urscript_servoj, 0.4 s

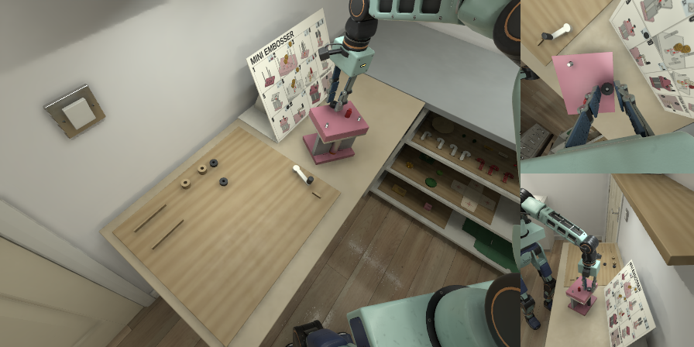R joints 17 59 32 63 -29 66 -95, 668 -15 175, 0 0 -100, 95 31 0, 33. Torso joints 432. Base. Camera 68 356 743, 54 -14 -83, -18 -98 4
servoj([0.3011, 1.0217, 0.5578, 1.0964, -0.5142, 1.1577, -1.6509])
rq_move(195)
set_torso([0.432])
set_base([0.000, 0.000, 0.0000])

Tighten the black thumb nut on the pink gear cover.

servoj([0.3461, 1.0451, 0.6578, 1.1030, -0.6103, 1.1770, -2.1973])
set_base([0.000, 0.000, 0.0001])
